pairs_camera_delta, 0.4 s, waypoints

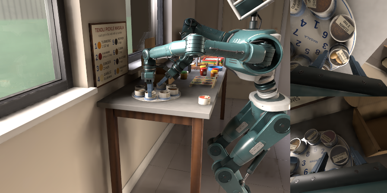R 100 -85 1543, -65 62 45, 35 -28 89, 68. L 28 -20 1369, 2 95 30, -9 30 -95, 67. Base. Camera 431, -3 -95 -30

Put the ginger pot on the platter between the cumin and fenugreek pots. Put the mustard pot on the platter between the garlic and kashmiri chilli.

R: position x=+0 y=-1 z=+0 grip=+7 | L: position x=+0 y=+0 z=+0 rotation rx=+0.0 ry=+0.0 rz=-0.1 grip=+8 | base forward=+0 left=+0 turn_left=+0.0
